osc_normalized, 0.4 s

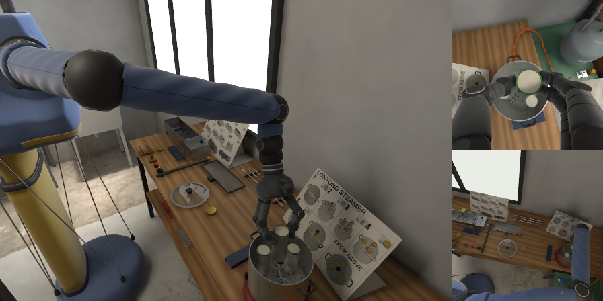R 657 -946 329, -11 -48 -87, -98 20 1, 37, tips 0 -30 176, 15 29 178, -15 30 178. Base. Camera 296 -1335 916, 38 77 -51, 90 -44 -1

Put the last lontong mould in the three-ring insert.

[0.001, -0.221, -0.382, 0.005, -0.001, -0.104, 0.71, 0.000, 0.000, 0.000, 0.000, 0.000, 0.000, 0.000, 0.000, 0.000, 0.000, 0.000, 0.000]
